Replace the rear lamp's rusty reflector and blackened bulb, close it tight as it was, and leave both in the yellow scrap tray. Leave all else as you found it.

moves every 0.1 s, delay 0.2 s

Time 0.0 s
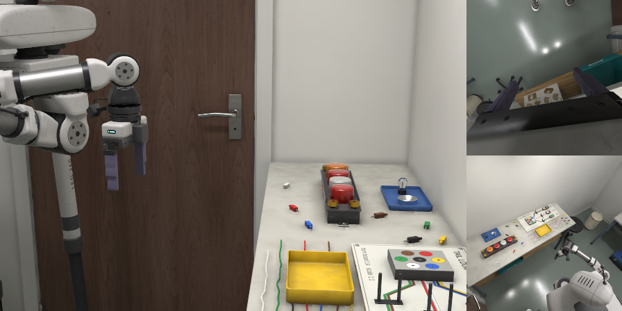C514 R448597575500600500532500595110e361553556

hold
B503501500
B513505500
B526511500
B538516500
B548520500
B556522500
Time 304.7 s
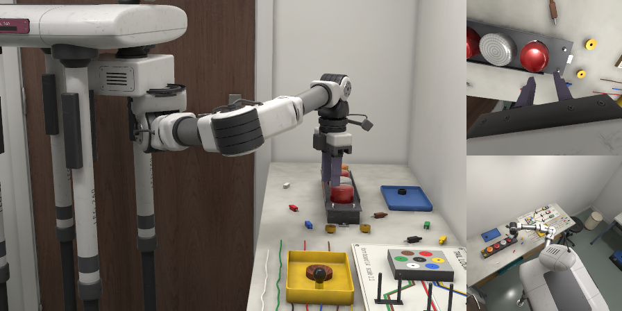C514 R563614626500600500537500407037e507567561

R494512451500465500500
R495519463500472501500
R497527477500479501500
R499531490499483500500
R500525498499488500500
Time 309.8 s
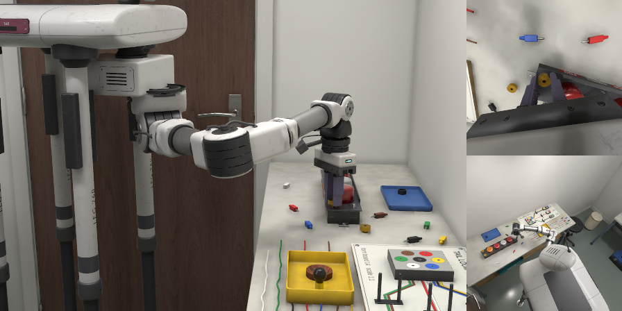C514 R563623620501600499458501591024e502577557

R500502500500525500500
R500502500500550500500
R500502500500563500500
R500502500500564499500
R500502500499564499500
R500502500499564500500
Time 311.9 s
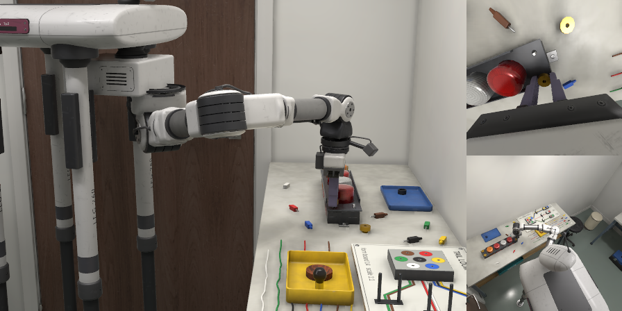C514 R563624620500600501469501405023e499558559

R501502499499564500500e501499501
R501501499499564499500
R501501499499560500510
R501501499499540500507
R501501499500518500500
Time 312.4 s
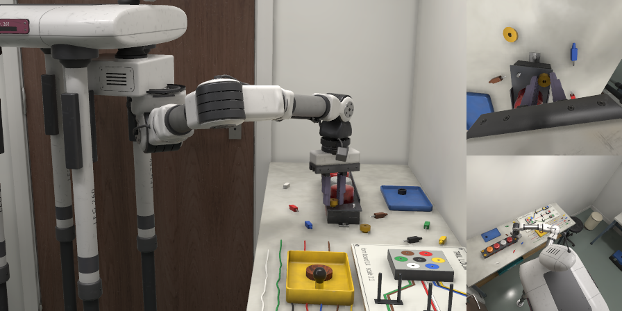C514 R563624620500600501401500486023e498553561

hold
hold
hold
hold
hold
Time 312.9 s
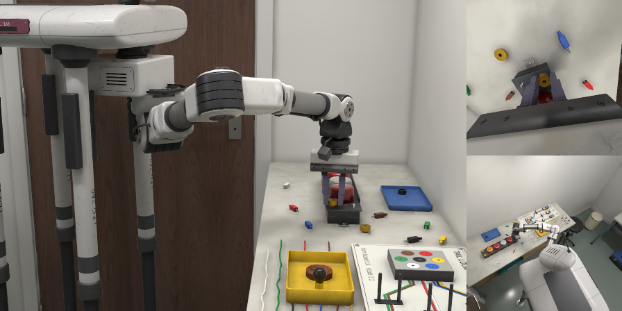C514 R563624621500600501402500522023e498549562

hold
R500500500
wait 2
R500500500500475500500
R500500500500451500500e502517494
R500500500500438500500
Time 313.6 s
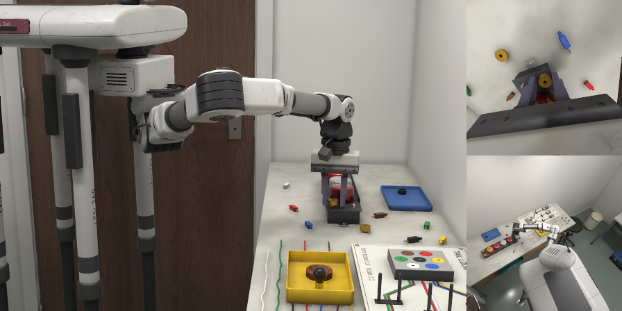C514 R564624620500600500402500522030e498550562

R500500500500437501500
R500500500500437501500
R500500501500438501500
R499500501500437500500
R499500500500437500500e502517497
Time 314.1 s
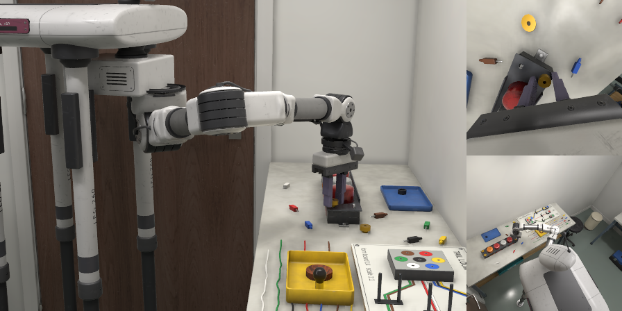C514 R564624620500600500429500430030e499558559

R499500500500437501500
R500500500500437501500
R500500500500437501500
R500500500501438501500
R500500500501438501500
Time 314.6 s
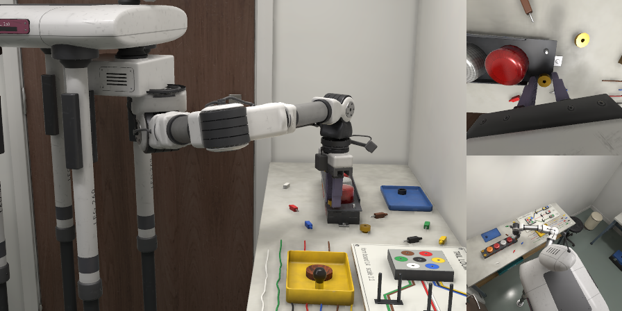C514 R563624620500600500531500405030e500565558

R500500500500437500500
R500500501500437500500
R500500501500437501500e503512500
R500500500500437501500
R500500500500437501500
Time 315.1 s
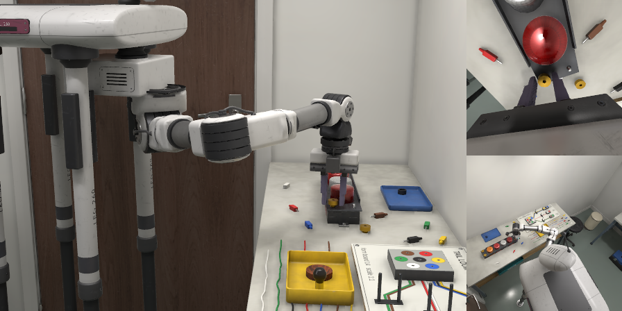C514 R563624620500600499597500475030e501570557

R500500500500437501500
R500500501500437501500
R500500500501437501500
R500500500501437501500e501510500
R500500500500438501500
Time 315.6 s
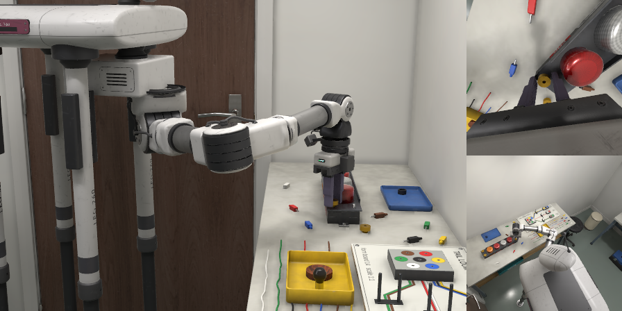C514 R563624620500600499557501582030e502575557

R500500501500442500470
R500500501500462500500
R500500500500489500500
R500500500500522500500
R500500500500548500500
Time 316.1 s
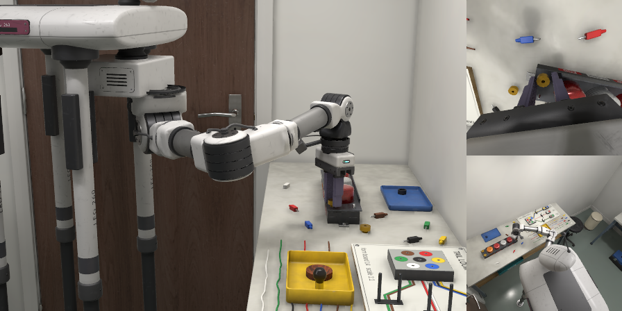C514 R563624621501600500463500593030e502579557

R499500501500560500500e500496500
R499500501500563499500
R499500501500564499500
R499500501500564499500
R499500501500564499500
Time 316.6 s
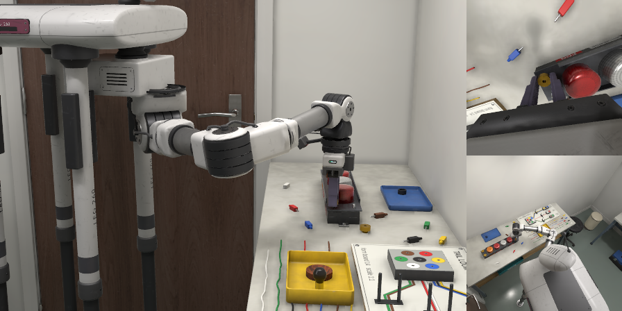C514 R563624620500600499536500593023e502577557

R499500501500564499500
R500500501500564499500
R500500502500564499500
R500500501500564499500
R500500501500564499500
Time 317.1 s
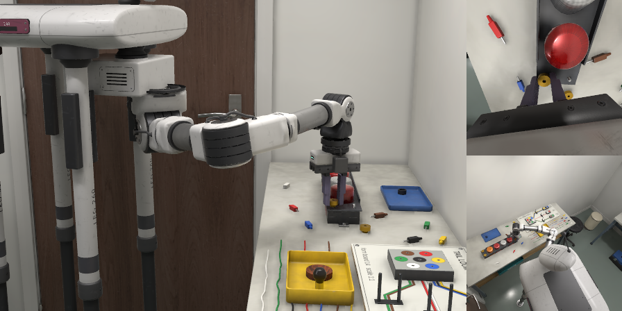C514 R563624620500600499598500520023e501572557

R500500501499564499500
R500500501499563498500e498490501
R500500501499563498500
R500500501499563499500
R500500501499563499500
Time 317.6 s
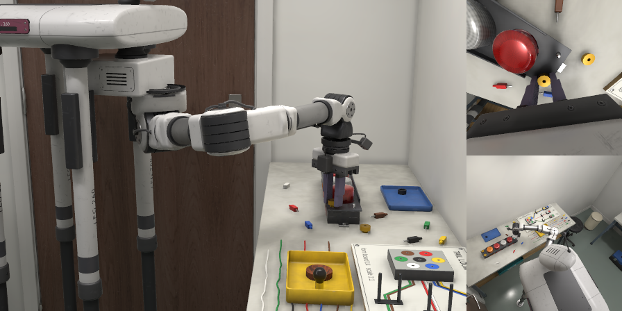C514 R563624620499600500551500414023e500566558

R501500501499563499500
R501500500499563499500
R501500500499563499500
R501500500499563499500
R501499500499563499500e498486503
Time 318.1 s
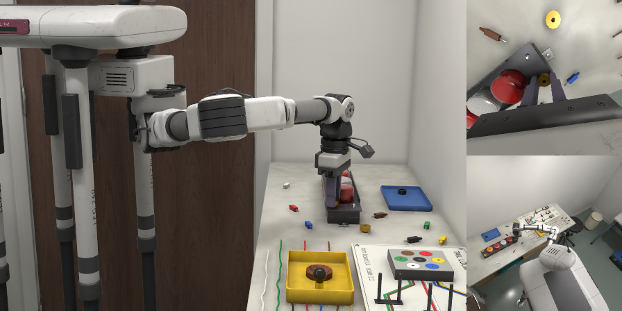C514 R563624620500600501445500416023e499559559

R501499500500563499500
R501499500500560499510
R501499500500539499507
R500499500499516499500
hold
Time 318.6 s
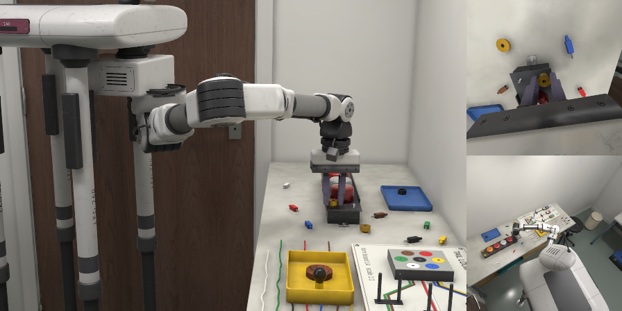C514 R563624621500600501401500511023e498552561

hold
hold
hold
hold
R500500500500475500500
R500501500500451501500
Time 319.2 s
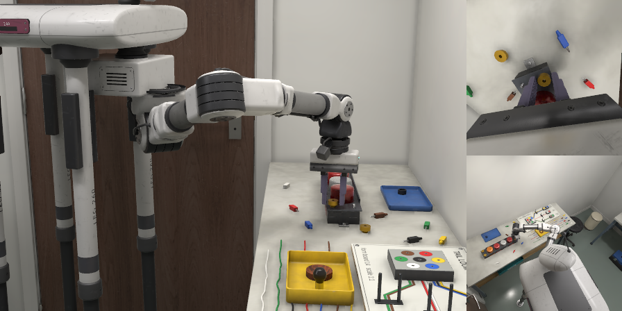C514 R563624621500600500403500525030e498550562

R500501500500438501500
R500500501501437501500
R500500500501437501500
R500500500500437500500e502517496
R500500500500437500500
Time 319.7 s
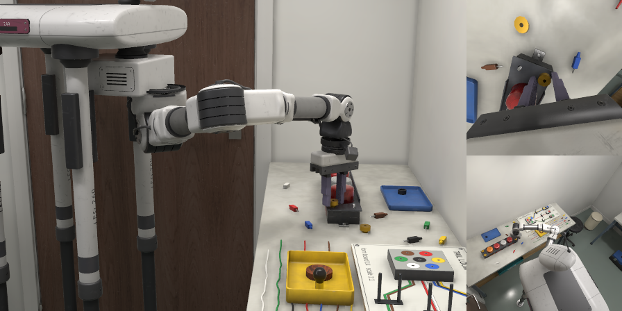C514 R563624621500600500420500441030e499556560

R500500500500437500500
R500500500500437501500
R500501501500437501500e503515498
R500501500500437501500
R500500500500437501500
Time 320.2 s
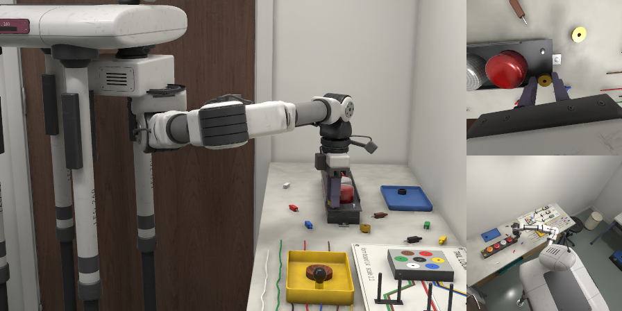C514 R563624621500600500518500402030e500563558

R500499500500437500500
R500500501501437500500
R500501500501437501500e502514499
R500500500500437501500
R500500500500437501500
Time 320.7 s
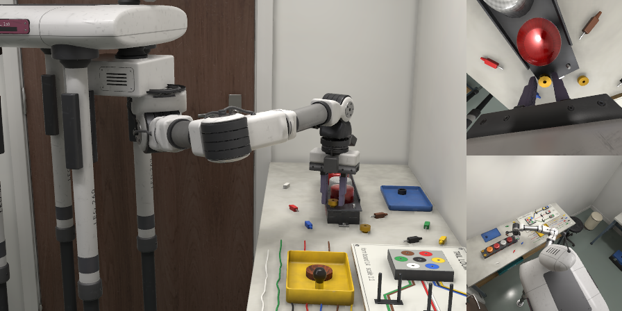C514 R563624621500600500596500473030e501570557

R500500500500437500500
R500501500500437501500
R500500500500437501500
R500500500500437501500e502512500
R500500500501437500500
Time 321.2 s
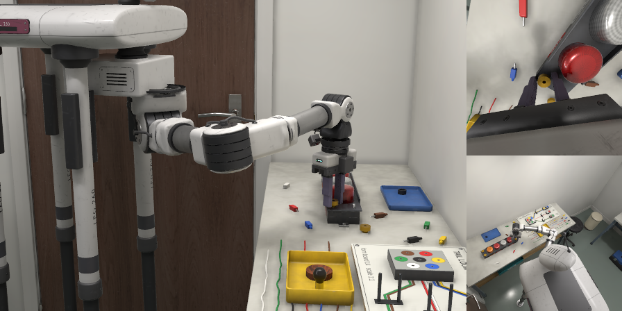C514 R563624620500600499567501575030e502575557

R500500500501437501500
R500500500500441501470
R500500501500462500500
R500500500500489500500
R500500500500522500500
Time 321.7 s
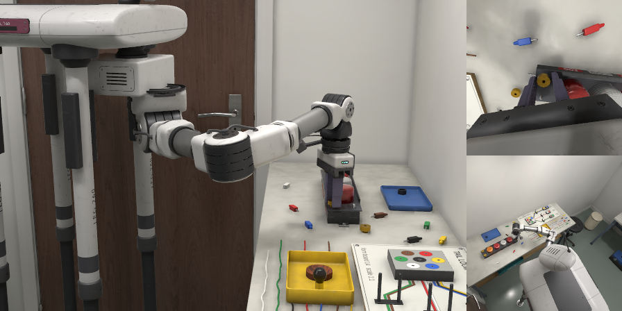C514 R563624620500600500467500594030e502579557

R500500500500548500500
R499500501500561499500
R499500501500564499500
R499500501500564500500
R499500501500564500500
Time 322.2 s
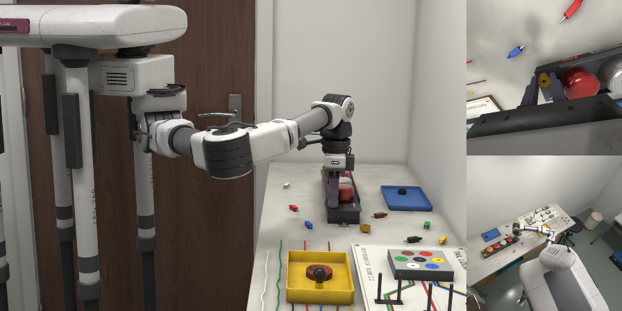C514 R564624620500600500527500596023e502577557

R499500501499564500500e501495501
R499500502499564500500
R499500502500563499500
R500500502500563499500
R500500502500564499500
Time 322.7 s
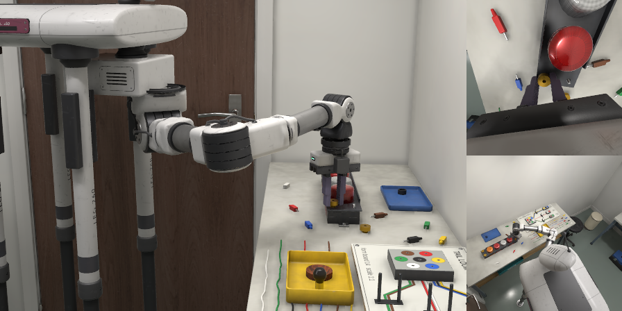C514 R563624620500600500598500518023e501574557

R500500502500564499500
R500500501500564499500
R500500501500564499500
R500500501499564499500
R501500501499564499500
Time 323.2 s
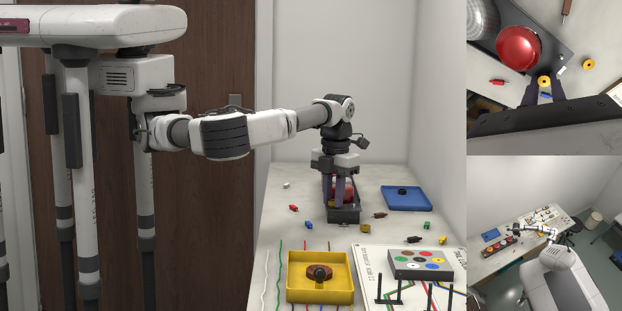C514 R563624620499600501560501420023e500569557

R501500501499564499500
R501500501499564499500
R501500501499564499500
R501500500499564499500
R501500500499564499500
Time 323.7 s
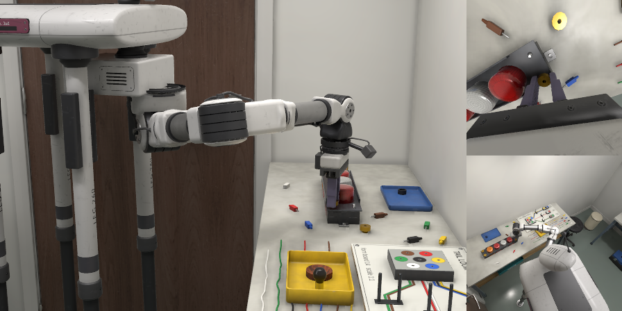C514 R563624620500600501455501411023e499562558

R501499500499564499500
R501499500499564499500
R501499500499559499510e499485505
R500499500499538499507
R500499500500516500500
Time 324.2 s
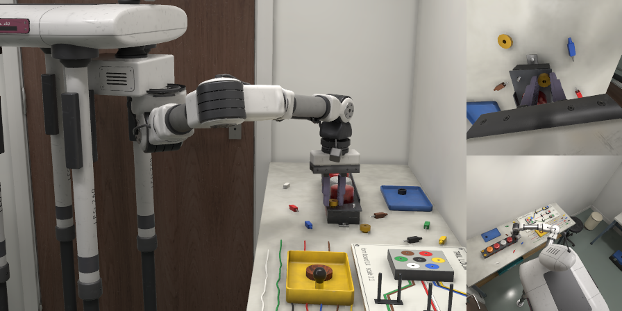C514 R563624621500600500400500502023e498553561

hold
hold
hold
hold
hold
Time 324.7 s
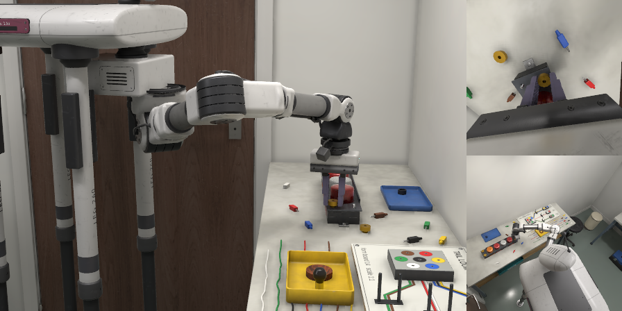C514 R563624621500600500403500526023e498551561

hold
R500501500500475500500
R500501500500451500500
R500501500500438500500
R500500500500437501500
R500500500500437501500
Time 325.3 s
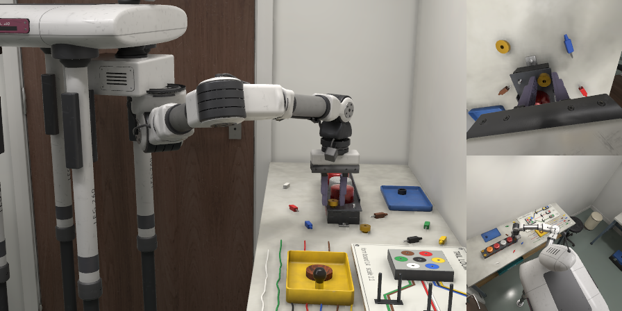C514 R563624621500600500400500493030e498554560

R500500500500437501500e503519496
R500500500500437500500
R500500501500437500500
R500500501500437501500
R500500500500437501500
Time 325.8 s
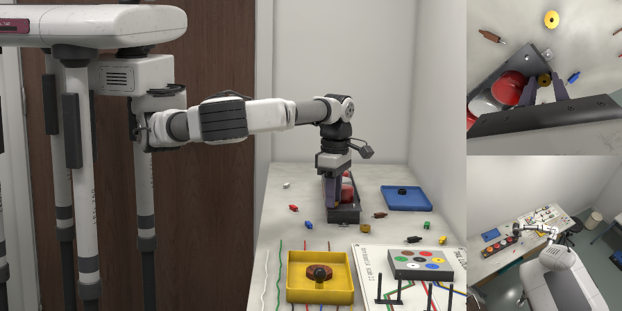C514 R563624620500600500462500407030e500562558

R500501500500437501500
R500500500500437501500
R500500500500437501500e503515499
R500500500501437501500
R500501500501437501500
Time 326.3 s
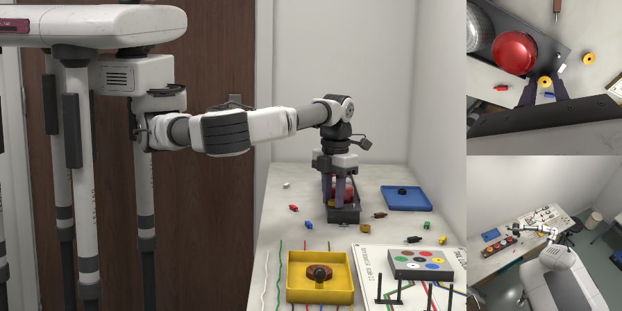C514 R563624620500600499566500425030e501567558

R500500500500437500500
R500500500500437500500
R500500501500437501500
R500500500500437501500
R500500500500437501500e502511500
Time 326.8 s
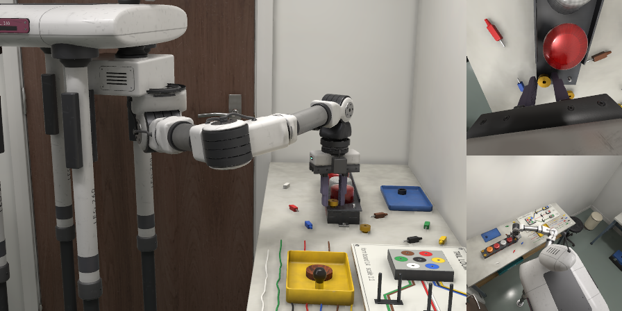C514 R563624620500600499596500527030e501573557

R500500500500437501500
R500500501501437501500
R500500500500437501500
R500500500500441501470
R500500500500462500500
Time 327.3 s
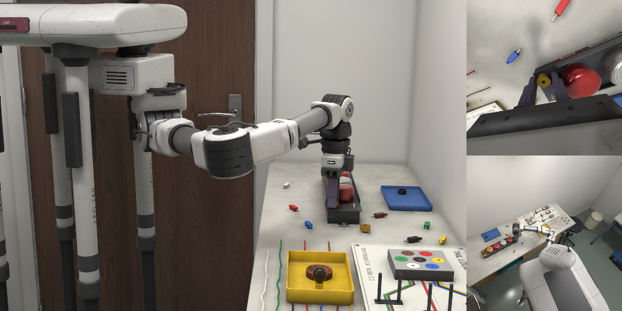C514 R563624621500600500518500598030e502578557

R500500500500489500500
R500500500500522500500
R499500501500547500500e500499500
R499500501500561499500
R499500501500564499500
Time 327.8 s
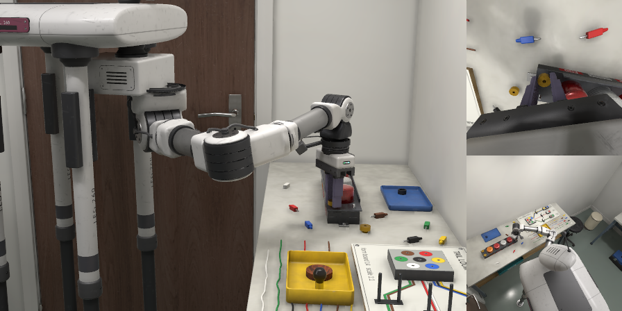C514 R564624620500600500475501597023e502578557

R499500501500564499500
R499500501500564500500
R499500501500565500500
R499500502500565499500
R500500502500564499500
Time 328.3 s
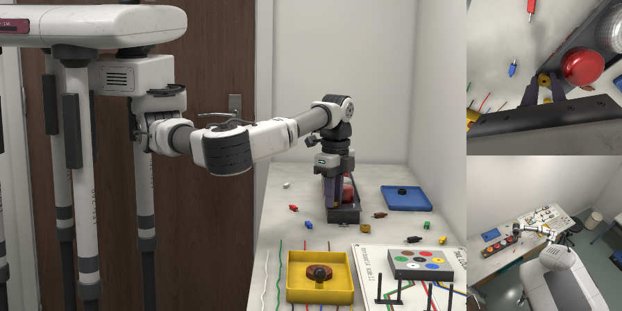C514 R563624620500600500574500568023e501575557

R500500502500564499500
R500500502500564499500
R500500501500564499500
R500500501500564499500e498493500
R500500501500565499500
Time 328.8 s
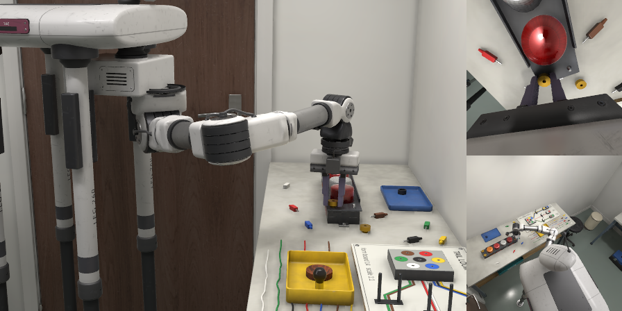C514 R563624620500600499593500463023e501570557

R500500501500564498500
R500500501499564498500
R501500501499563499500
R501500501499564499500
R501500501499564499500
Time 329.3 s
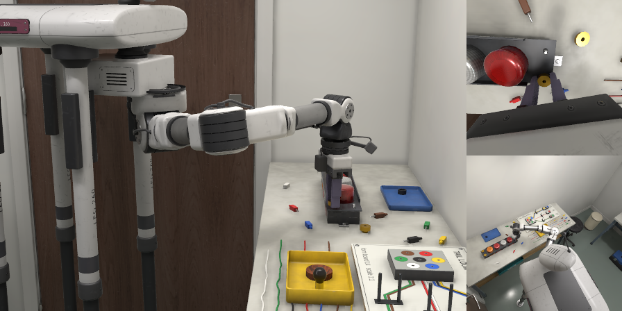C514 R563625620500600501507501400023e500565558

R501500500499563499500
R501500500500563499500
R501500500500563499500
R501500500500563499500e498485504
R501500500500559499510
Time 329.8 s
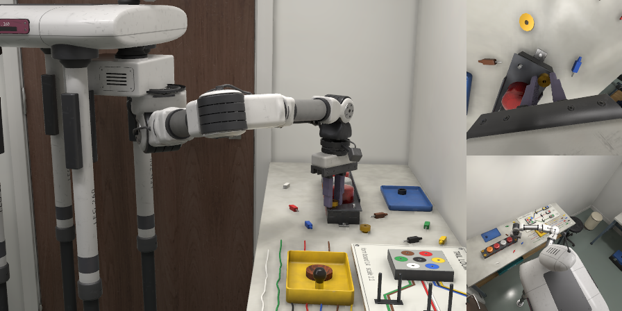C514 R563625620500600500413500450023e499557559

R500499500500539499507
R500499500500517499500
hold
R500500500500500500500
hold
